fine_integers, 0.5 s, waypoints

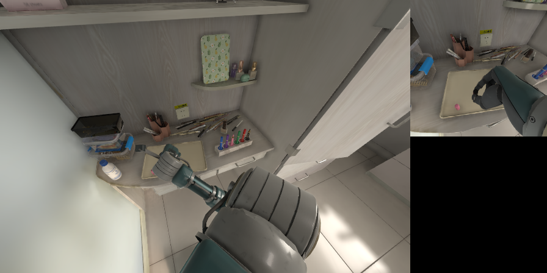R 473 -230 123, 50 19 -85, 35 -94 0, 2, tips 15 33 124, 17 56 126, 7 44 64, -10 42 57, -22 41 52. Base. Head -53 47. Camera 100 -66 658, 41 -54 -74, -80 -60 0
47303,-22962,12294,-28806,-5215,-8306,202,1532,3289,12410,1673,5592,12580,665,4390,6440,-991,4179,5694,-2163,4099,5182,0,0,0,-9239,8246

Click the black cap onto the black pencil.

41012,-34002,14854,-29139,-4292,-8276,0,1674,4284,12141,1812,4556,12225,666,4492,6254,-986,4316,5555,-2140,4132,5093,-1,-3,-3,-9232,8245
